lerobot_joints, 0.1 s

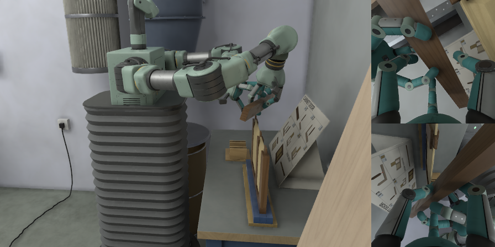R joints 93 42 -72 85 -112 126 30, 512 -203 333, -14 36 -92, -88 38 29, 42, tips 0 -7 147, 33 23 147, -33 22 147. L joints 96 -1 -99 117 55 -110 140, 516 -168 342, 87 -38 -30, -30 7 -95, 75, tips 0 53 146, 35 -23 146, -35 -23 146. Torso joints 367. Base. Camera 382 -1265 600, -13 94 -31, 99 13 -2
{"right_j1.pos": 93.3, "right_j2.pos": 42.3, "right_j3.pos": -71.9, "right_j4.pos": 84.7, "right_j5.pos": -112.1, "right_j6.pos": 125.6, "right_j7.pos": 30.0, "right_grip.pos": 29, "right_thumb_x.pos": 0.0, "right_thumb_y.pos": -7.2, "right_thumb_z.pos": 146.8, "right_index_x.pos": 33.2, "right_index_y.pos": 22.5, "right_index_z.pos": 146.7, "right_middle_x.pos": -32.6, "right_middle_y.pos": 22.1, "right_middle_z.pos": 146.8, "left_j1.pos": 96.1, "left_j2.pos": -1.1, "left_j3.pos": -98.9, "left_j4.pos": 117.1, "left_j5.pos": 54.6, "left_j6.pos": -110.4, "left_j7.pos": 140.4, "left_grip.pos": 53, "left_thumb_x.pos": 0.0, "left_thumb_y.pos": 53.5, "left_thumb_z.pos": 146.2, "left_index_x.pos": 35.0, "left_index_y.pos": -22.7, "left_index_z.pos": 145.5, "left_middle_x.pos": -35.0, "left_middle_y.pos": -22.7, "left_middle_z.pos": 146.2, "t1.pos": 367.4, "forward.pos": 0.0, "left.pos": 0.0, "turn_left.pos": 0.0}

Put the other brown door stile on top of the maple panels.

{"right_j1.pos": 93.3, "right_j2.pos": 42.4, "right_j3.pos": -71.9, "right_j4.pos": 84.7, "right_j5.pos": -112.1, "right_j6.pos": 125.6, "right_j7.pos": 30.0, "right_grip.pos": 27, "right_thumb_x.pos": 0.0, "right_thumb_y.pos": 13.3, "right_thumb_z.pos": 134.7, "right_index_x.pos": 31.2, "right_index_y.pos": 10.5, "right_index_z.pos": 146.7, "right_middle_x.pos": -32.5, "right_middle_y.pos": 12.1, "right_middle_z.pos": 146.8, "left_j1.pos": 97.3, "left_j2.pos": -0.8, "left_j3.pos": -98.3, "left_j4.pos": 121.3, "left_j5.pos": 58.6, "left_j6.pos": -115.5, "left_j7.pos": 144.5, "left_grip.pos": 54, "left_thumb_x.pos": 0.0, "left_thumb_y.pos": 47.5, "left_thumb_z.pos": 146.1, "left_index_x.pos": 38.3, "left_index_y.pos": -23.6, "left_index_z.pos": 145.7, "left_middle_x.pos": -38.3, "left_middle_y.pos": -22.8, "left_middle_z.pos": 146.4, "t1.pos": 367.7, "forward.pos": -0.1, "left.pos": 0.0, "turn_left.pos": 0.0}
